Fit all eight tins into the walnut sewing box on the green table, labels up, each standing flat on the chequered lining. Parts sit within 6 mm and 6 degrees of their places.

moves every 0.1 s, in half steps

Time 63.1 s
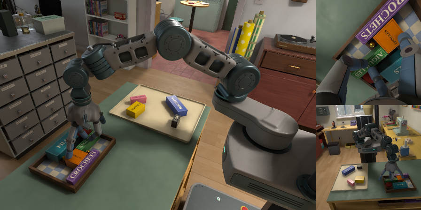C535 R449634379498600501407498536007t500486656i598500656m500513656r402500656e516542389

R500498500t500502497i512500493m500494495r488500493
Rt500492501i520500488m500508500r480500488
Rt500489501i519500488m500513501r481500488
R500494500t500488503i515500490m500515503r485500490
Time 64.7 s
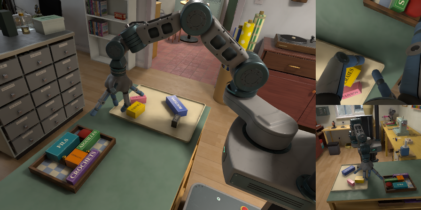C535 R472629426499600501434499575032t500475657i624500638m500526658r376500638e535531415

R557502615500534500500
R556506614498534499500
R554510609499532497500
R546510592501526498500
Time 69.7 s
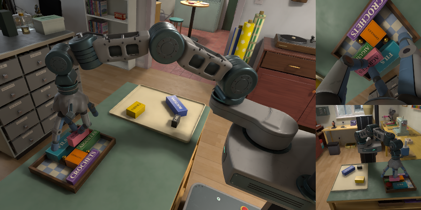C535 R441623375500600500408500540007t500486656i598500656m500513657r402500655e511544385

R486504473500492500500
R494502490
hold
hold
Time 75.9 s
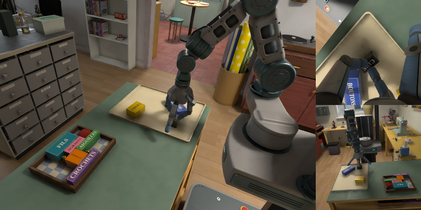C535 R535635421500600500408500540008t500486656i616500645m500512656r384500645e579513415

Rt500508497i494500504m500488494r506500504
Rt500509496i494500504m500487493r506500504
R500500500t500510495i494500504m500485492r506500504
R500494500i493500504m500484491r506500504
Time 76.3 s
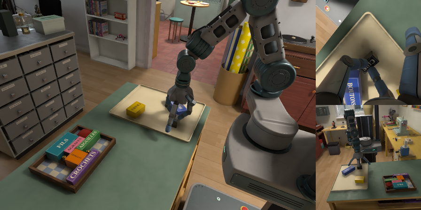C535 R535635421500600500408500540007t500486657i610500649m500512657r390500649e579513415

R500480500t500511494i494500504m500483490r506500504
R498466499i494500504m500482489r506500503
R488456497t500512493i494500503m500481488r504500502
R472452493t500513493i496500502m500480488r504500502
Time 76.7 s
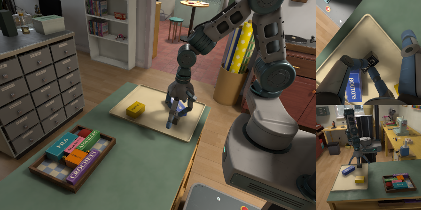C535 R534629421500600500408500540007t500486657i604500653m500512657r396500653e582511415

R449456486m500479487r505500502
R427464480i496500502r505500503
R399480471
R379492465
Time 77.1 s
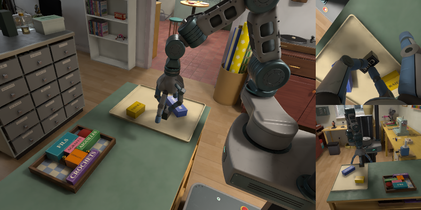C535 R520622417500600500408500540007t500486657i599500655m500513657r401500655e575511413

R369500463500498500500
R368500465
R370500465
R369500463501498503500e404548478
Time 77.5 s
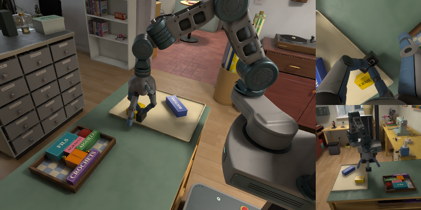C535 R492621409501600500408501539007t500486657i598500656m500513657r402500656e553519410

R369502463
R371500464
R368502465499498502500
R369502463
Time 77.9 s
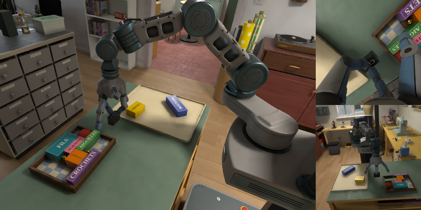C535 R465622402501600500407501538007t500486656i598500656m500513657r402500656e532530404

R371504464
R378504467
R396506471501498503500
R417506478
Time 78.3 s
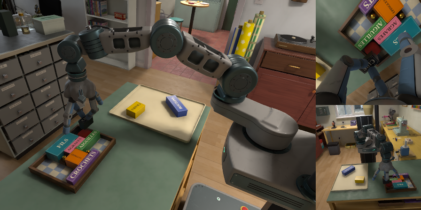C535 R440623395501600500407501537007t500486656i598500656m500513657r402500656e511546396

R444506486
R466504492
R486502497
hold
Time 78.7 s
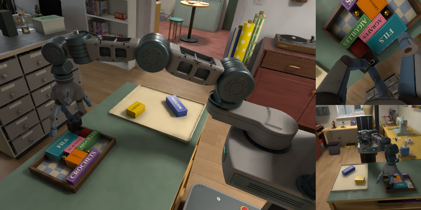C535 R432624393500600500407500537007t500486656i598500656m500512657r402500656e504553391

hold
R499500502501500503500
R499504502504500502500
R500510500
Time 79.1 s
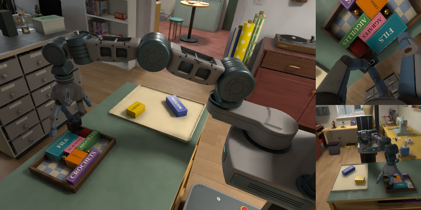C535 R432624393499600501407499537007t500486656i598500656m500513657r402500656e504553391

R499518497
R500526500
R500530500
R500530500e498520504
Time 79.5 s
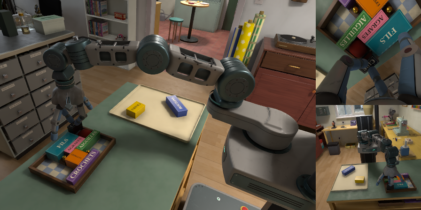C535 R432629393499600501407499537007t500486656i598500656m500513657r402500656e504555390

R498528499
R499520502
R499514502
hold
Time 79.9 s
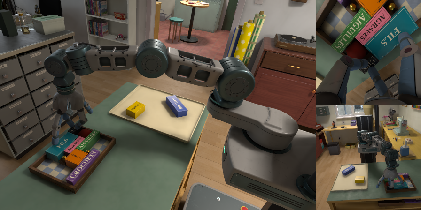C535 R432634393499600501407499537007t500486656i598500656m500513657r402500656e503558390

hold
hold
R500498500m500480488
Rt500504496i506500497m500490493r493500496
R500498500t500487500i515500491m500511499r486500491
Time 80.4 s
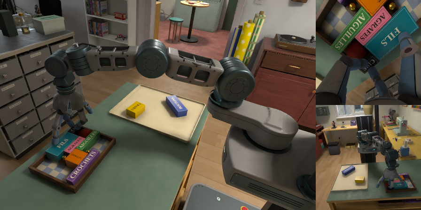C535 R432634393499600501407499537008t500486656i600500655m500512656r399500654e503558390

R500498500t500476501i520500487m500525501r477500485
R500494500t500475502i518500487m500529502r480500486
R502488501t500485501i513500491m500520502r486500489
R511480510i508500494
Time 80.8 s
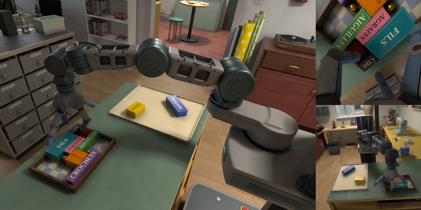C535 R432632393499600502407499537058t500461657i621500641m500538657r378500640e504557390

R525476521500502500500i505500496
R547480536500504500500
R568490553498506499500
R591496573498508499500
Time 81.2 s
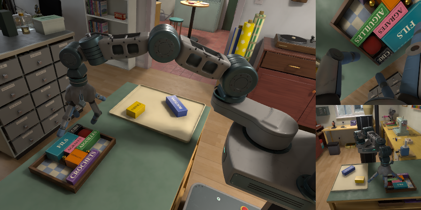C535 R443629402499600501408499540059t500461657i624500638m500539657r376500638e511548398

R609498587498510499500
R617500593498510499500e596444572
R619502594498510499500e598454568
R617506593498510499500
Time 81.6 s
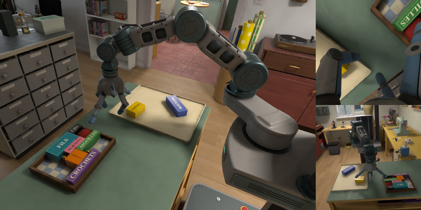C535 R467629421498600501411498546059t500461657i624500638m500539657r376500638e531536412

R611508588499510497500
R596512573499508497500
R574512558499506497500
R550510540499506497500
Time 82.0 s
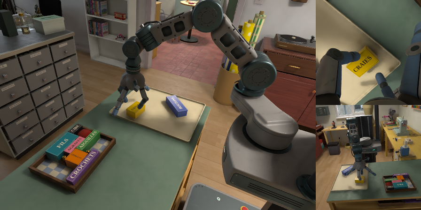C535 R485631435499600500414499551059t500461657i624500638m500539657r376500638e545529421

R527506522
R511504510
R503502504500500500500
hold
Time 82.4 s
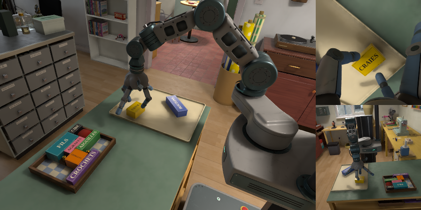C535 R488632437500600500414500552059t500461657i624500638m500539657r376500638e547529423

R500500500
hold
R500506500t500505500m500495500
R500516500
R500520500m500495500
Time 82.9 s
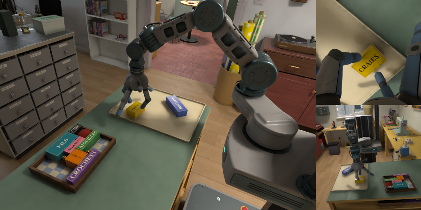C535 R488634437500600500415500552051t500465657i624500638m500535657r376500638e547529423

R500516500t500505500m500495500
R500508500m500495500
Rt500505500m500495500
Rt500501500m500499500
Rt500505498i499500501m500492497r501500501
Ri497500502r503500503
